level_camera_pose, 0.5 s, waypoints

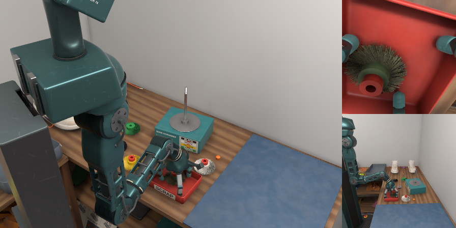R 24 1032 936, 0 100 1, -77 0 -63, 105, tips 0 -63 153, 51 30 153, -53 30 153. Base. Camera 1839, 0 60 80, 100 0 0
R506758484500600501423500437105t500500500i500500500m500500500 B500500500

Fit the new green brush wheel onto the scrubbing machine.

R504737487500600500423500436110t500499500i503502500m498501500
